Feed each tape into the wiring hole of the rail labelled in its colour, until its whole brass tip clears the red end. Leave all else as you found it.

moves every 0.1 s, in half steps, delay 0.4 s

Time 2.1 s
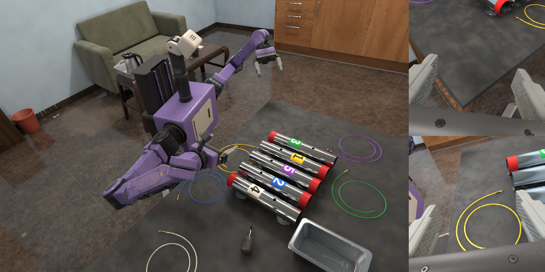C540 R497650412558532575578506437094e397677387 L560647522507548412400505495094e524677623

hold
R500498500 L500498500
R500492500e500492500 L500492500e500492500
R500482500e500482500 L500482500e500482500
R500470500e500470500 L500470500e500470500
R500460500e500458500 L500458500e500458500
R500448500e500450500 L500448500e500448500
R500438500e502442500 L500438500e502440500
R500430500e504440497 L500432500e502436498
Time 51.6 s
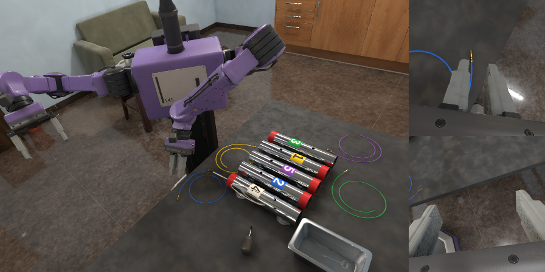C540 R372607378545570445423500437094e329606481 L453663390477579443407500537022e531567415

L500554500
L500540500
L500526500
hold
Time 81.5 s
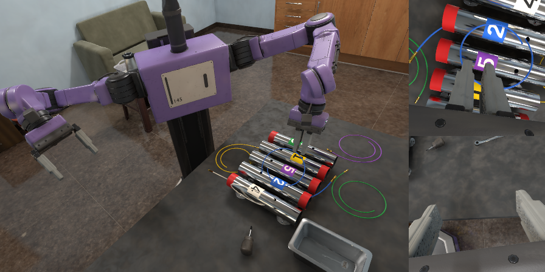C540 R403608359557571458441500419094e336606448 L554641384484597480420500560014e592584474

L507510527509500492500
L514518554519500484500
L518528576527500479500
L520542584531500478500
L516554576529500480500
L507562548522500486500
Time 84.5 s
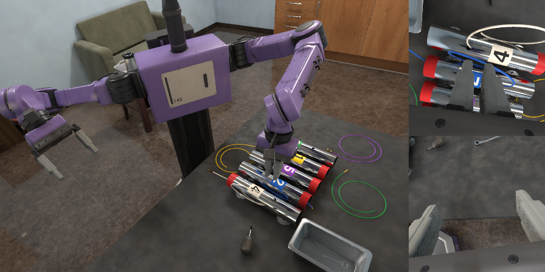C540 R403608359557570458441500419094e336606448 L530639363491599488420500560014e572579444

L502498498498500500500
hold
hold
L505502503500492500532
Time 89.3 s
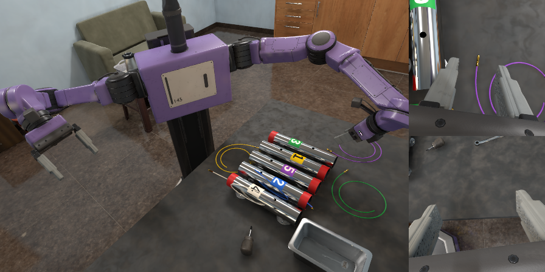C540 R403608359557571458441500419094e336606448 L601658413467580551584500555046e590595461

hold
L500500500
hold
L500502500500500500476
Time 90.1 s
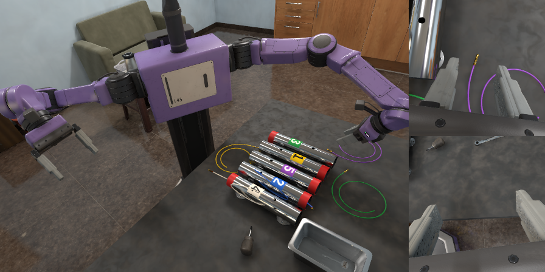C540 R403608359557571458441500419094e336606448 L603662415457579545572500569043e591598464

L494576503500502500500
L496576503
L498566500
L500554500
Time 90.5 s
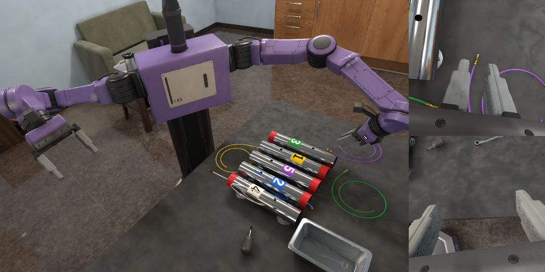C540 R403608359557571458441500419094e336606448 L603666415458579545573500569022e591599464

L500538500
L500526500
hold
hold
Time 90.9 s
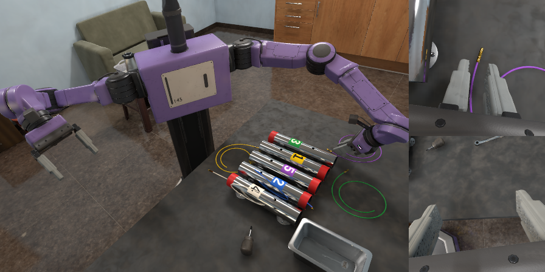C540 R403608359557571458441500419094e336606448 L602677416458578546573500568022e591605462

hold
L500506500500500500478
hold
hold
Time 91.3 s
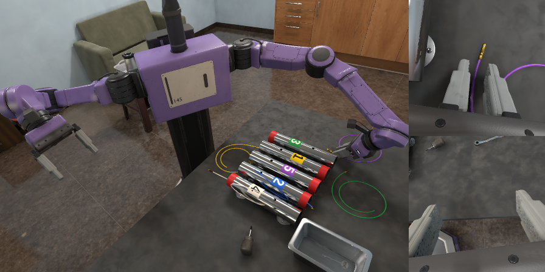C540 R403608359557570458441500419094e336606448 L602681416458579545573500568022e590608461

L500506502
hold
hold
L500494502
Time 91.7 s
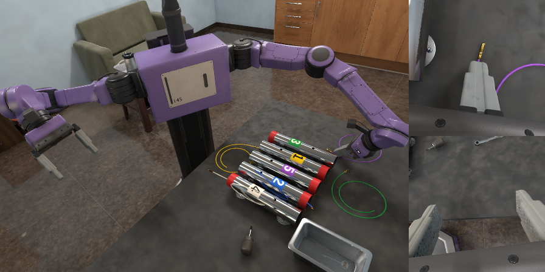C540 R403608359557570458441500419094e336606448 L602681415458579545573500568000e590608461

L500480502
L500452502
L500424500498500498500
L500398500495500497500
L498382500493500493500
L498372502490500490500
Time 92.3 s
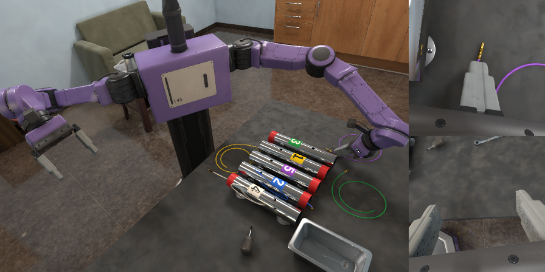C540 R403608359557571458441500419094e336606448 L602679416458579545573500568000e590607461

L498366502485500486500
L498362502483500485500
L498360502481500483500
L498360502480500481500
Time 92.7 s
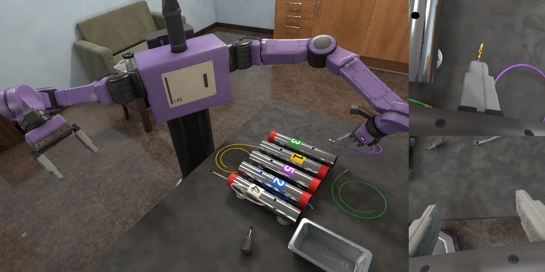C540 R403608359557571458441500419094e336606448 L602664415460581543573500568000e592600466

L498360502482500481500
L498366502483500483500
L498374500485500484500
L498400500488500488500
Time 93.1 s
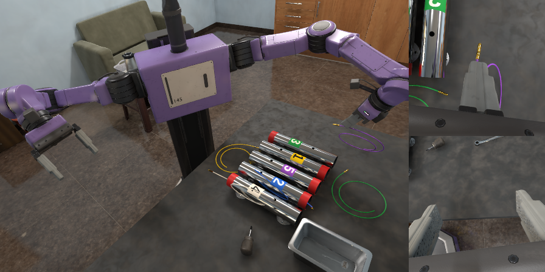C540 R403608359557571458441500419094e336606448 L602643416467588535573500568000e594591475

L498424500490500490500
L500456500
L500478500
hold
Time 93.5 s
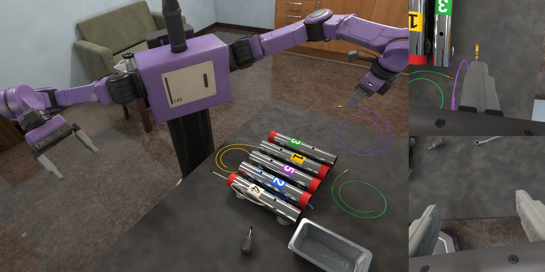C540 R403608359557571458441500419094e336606448 L602623416476593526573500568000e593583482

hold
hold
L498500500500506500500
L494500499498514500500
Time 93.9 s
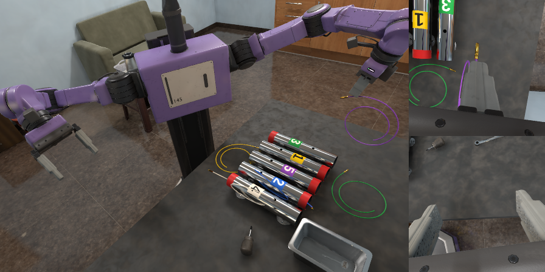C540 R403608359557571458441500419094e336606448 L602615416479595523573500568000e592579483

L489502496498528498500
L483502495496542499500
L478502492495556497500
L474502491493564497500
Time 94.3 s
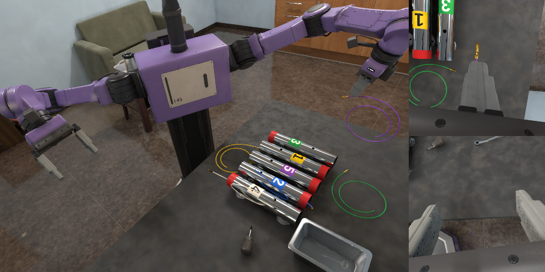C540 R403608359557571458441500419094e336606448 L602615416479595523574500567000e592579483

L472502489493572497500
L470504489493574497500
L470504489494576499500
L469504487494576499500
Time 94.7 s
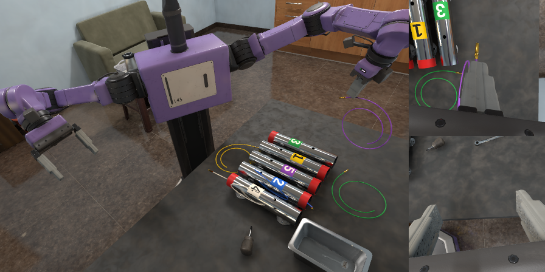C540 R403608359557571458441500419094e336606448 L600616415484596524585500553000e591578483

L469502487492576501500
L469502487492574501500
L469502487492574501500
L469504485492574501500
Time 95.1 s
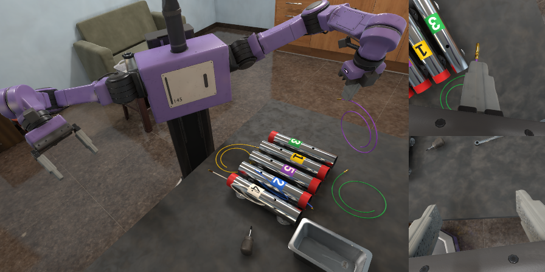C540 R403608359557571458441500419094e336606448 L595616413497597525599500512000e591576482

L469504485492576503500
L466504484492576503500
L467502486493576505500
L467502486493576505500
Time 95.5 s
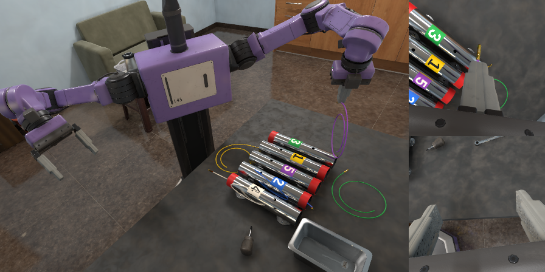C540 R403608359557571458441500419094e336606448 L590617411505598521596500473000e590575483

L465502486495576505500
L465502484495576505500
L465504484495576507500
L465504484495574507500
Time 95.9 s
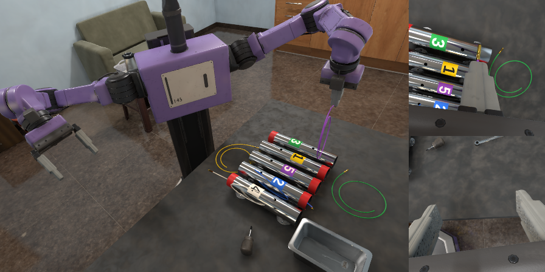C540 R403608359557571458441500419094e336606448 L585617409511599513577500437000e590575484

L463504487498574509500
L463502487498574509500
L463502487499576508500
L463502487499576508500
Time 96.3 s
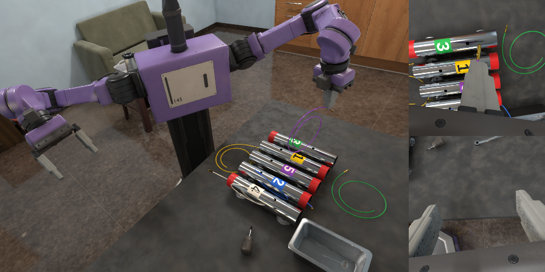C540 R403608359557571458441500419094e336606448 L579618407512599506546500411000e591575484

L463504487499576508500
L463504487499576508500
L463504488501576508500
L463502488501576506500
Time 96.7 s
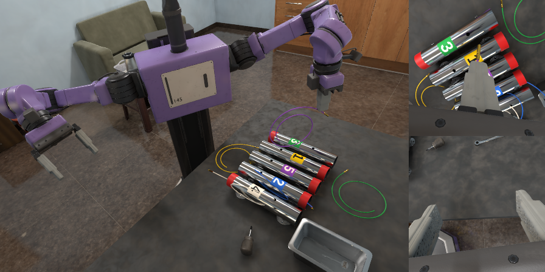C540 R403608359557571458441500419094e336606448 L574618405509600501507501400000e591575484

L463502488503576506500
L461502489503576508500
L462502491503574508500
L462502491505574507500
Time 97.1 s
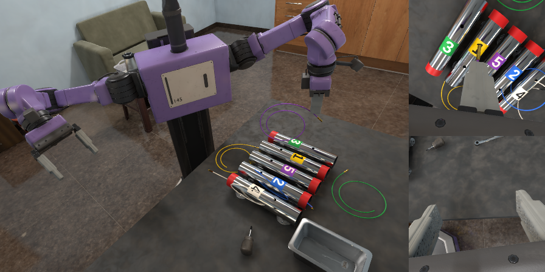C540 R403608359557571458441500419094e336606448 L569619403505600499472500404000e590575483

L464504490505576505500
L464504490505576505500
L464502490505576505500
L466502490507576503500
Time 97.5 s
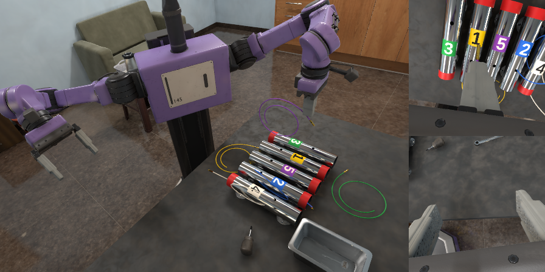C540 R403608359557571458441500419094e336606448 L562619401501600500433500426000e589574480

L466502490507576503500
L466504490506576501500
L466504490506576501500
L466502490508574501500
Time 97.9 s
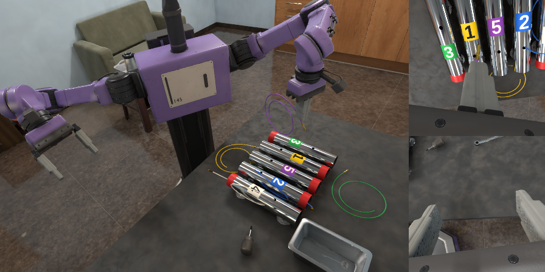C540 R403608359557571458441500419094e336606448 L557620399499600503409500459000e587572477

L468502492508574501500
L468506492508572499500
L472518491506564499500
L476532490504554499500
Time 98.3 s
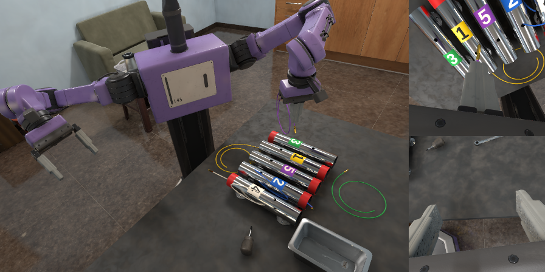C540 R403608359557571458441500419094e336606448 L552620398500600506400500493000e585569472

L484552491504538499500
L491570494502524500500
L495582497502508500500e512538479
L496590501500494500500
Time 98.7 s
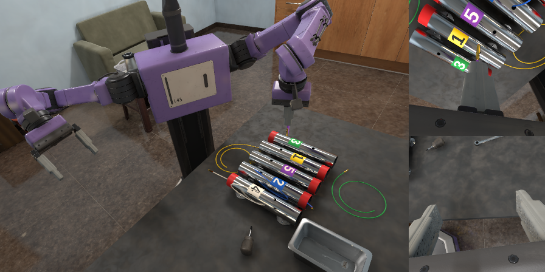C540 R403608359557571458441500419094e336606448 L547621396504599510406500535000e581567467

L493588507500480500500
L490582512500468500500
L486572521500458500500
L482564526500450500500
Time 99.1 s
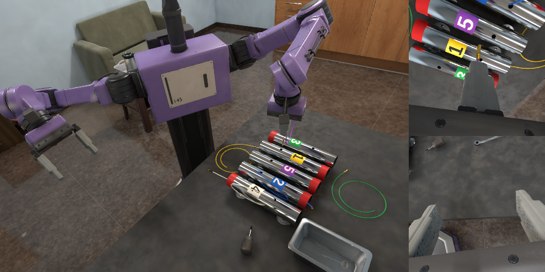C540 R403608359557571458441500419094e336606448 L545632395506599511412500547000e581569464

L479554530498446500500
L477546531498446500500
L475538529500446500500
L473532527500448500500
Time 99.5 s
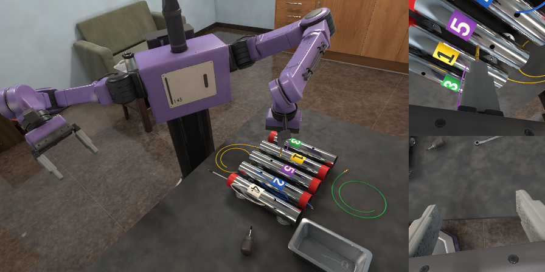C540 R403608359557571458441500419094e336606448 L543644397504599512405500532000e584576462

L474526525500452500500
L477520520500458500500
L483514517500468500500
L488510512500476502500
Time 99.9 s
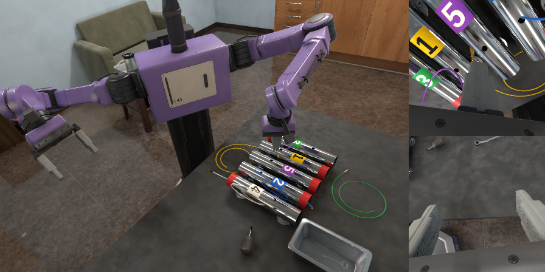C540 R403608359557571458441500419094e336606448 L540652402501599512400500504000e586580463

hold
hold
L498500500
hold
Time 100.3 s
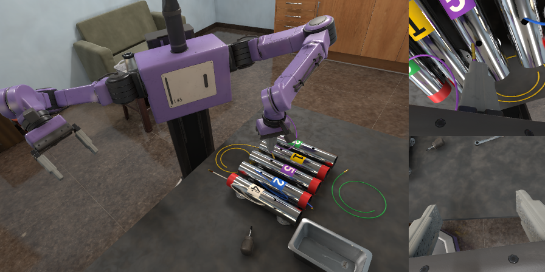C540 R403608359557571458441500419094e336606448 L536655405498599512402500482000e587583463

hold
hold
L497500496
L497502494
L494502491
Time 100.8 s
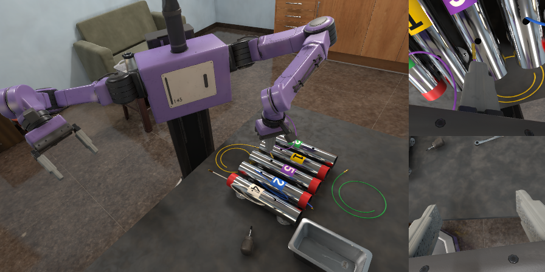C540 R403608359557571458441500419094e336606448 L536655406497599512403500478000e588583464

L494502491
hold
L497500496
L500500498
hold
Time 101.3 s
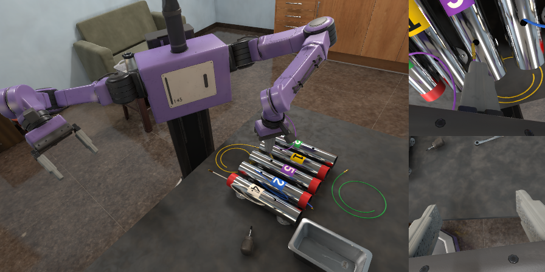C540 R403608359557571458441500419094e336606448 L535656405497599512403500478000e587583463

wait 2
L498504502
L499508504
L497516507
L497520507
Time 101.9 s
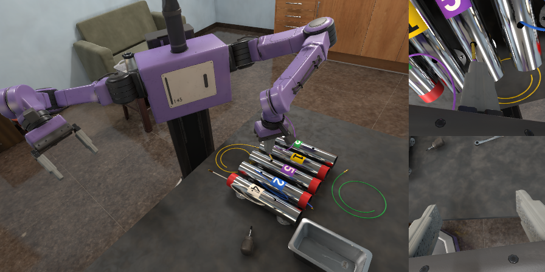C540 R403608359557571458441500419094e336606448 L535656404497599512403500478000e587583462

L499522504
L502522500
L506520491498498498500
L509520484496498499500
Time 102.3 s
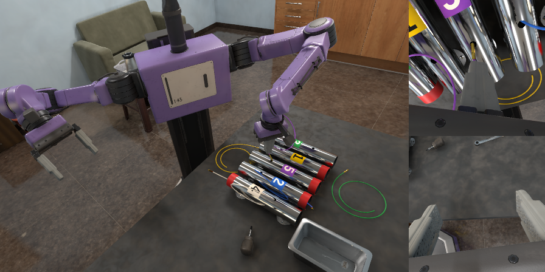C540 R403608359557571458441500419094e336606448 L534657404497599512403500478000e587584462

L514522477489498496500
L516526475481496495500
L518524474477494494500
L516520479477494494500
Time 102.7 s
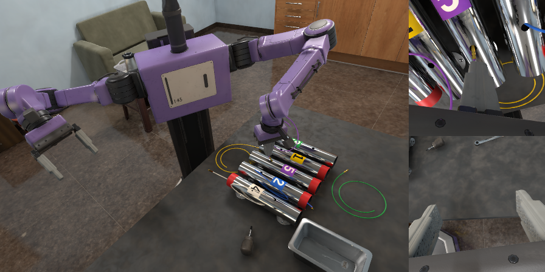C540 R403608359557571458441500419094e336606448 L535660404497599512403500477000e587585461

L512512486483496495500
L506508491
hold
L500502498498500500500
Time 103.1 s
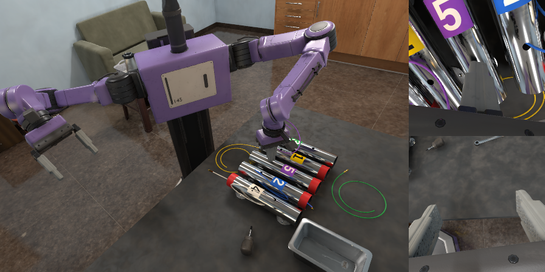C540 R403608359557571458441500419094e336606448 L537664401499600504403500476000e588587462

L500500500
hold
hold
hold
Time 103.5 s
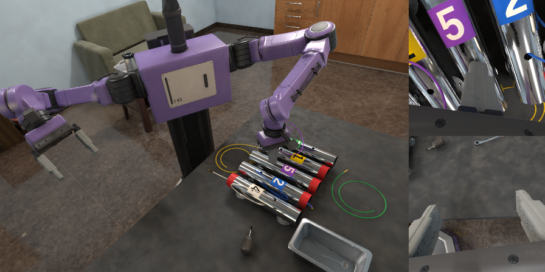C540 R403608359557571458441500419094e336606448 L538665399501600497403500474000e589587463

hold
hold
L500500500500500500526
hold
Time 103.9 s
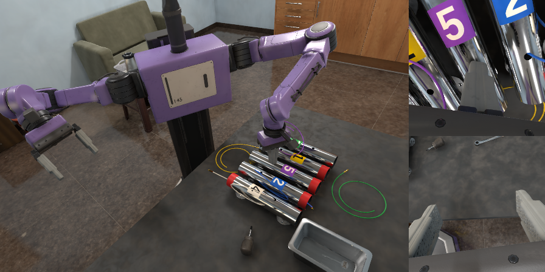C540 R403608359557571458441500419094e336606448 L538665399501600497403500474000e589588463

hold
hold
L500498500
L502490498
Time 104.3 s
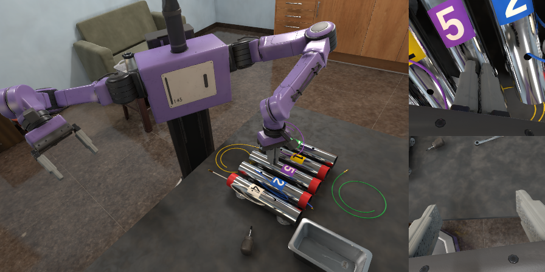C540 R403608359557571458441500419094e336606448 L538665399501600497403500474022e589588463

L503476493
L504452491498504500500
L507428495496512501500
L510406508492530499500
